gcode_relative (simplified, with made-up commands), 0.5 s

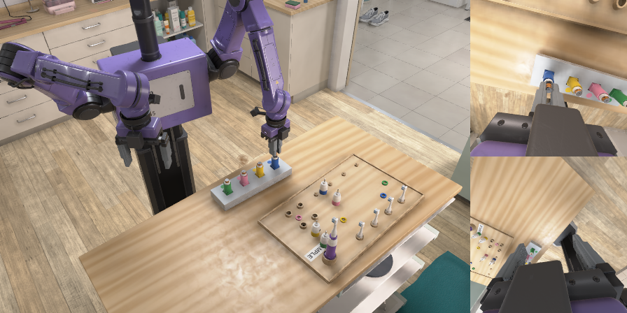R 475 -159 366, 0 0 -100, -57 -82 0, 94. L 348 302 111, 0 0 -100, 23 -97 0, 12. Base. Camera 1244 -270 1004, -69 32 -65, 46 89 -5

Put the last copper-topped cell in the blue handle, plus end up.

T2 G91 G1 X0.4 Y0.1 Z-7.1 A0.0 B0.0 C0.0 S0.0
